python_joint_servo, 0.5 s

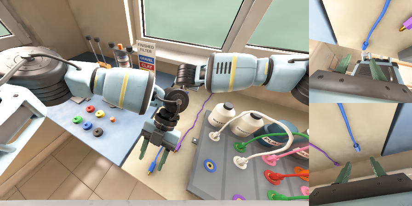R joints 135 23 -114 89 -124 77 -74, 682 -187 68, 60 -34 -73, 50 87 1, 56. L joints 132 3 -107 96 -46 94 59, 312 11 64, -60 32 -73, -46 -89 -1, 56. Torso joints 296. Base. Head 0 48. Camera 226 0 435, 67 0 -74, 0 -100 0
right.servo_j([2.353, 0.410, -1.998, 1.561, -2.167, 1.341, -1.300])
right.gripper.move(0.056)
left.servo_j([2.298, 0.051, -1.871, 1.681, -0.810, 1.639, 1.037])
left.gripper.move(0.056)
torso.move(0.296)
base.move(0.000, 0.000, 0.000)
head.move(0.001, 0.837)

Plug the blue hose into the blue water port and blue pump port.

right.servo_j([2.282, 0.377, -2.023, 1.519, -2.208, 1.332, -1.247])
right.gripper.move(0.035)
left.servo_j([2.238, 0.015, -1.921, 1.639, -0.862, 1.601, 1.006])
left.gripper.move(0.033)
torso.move(0.298)
head.move(0.002, 0.835)
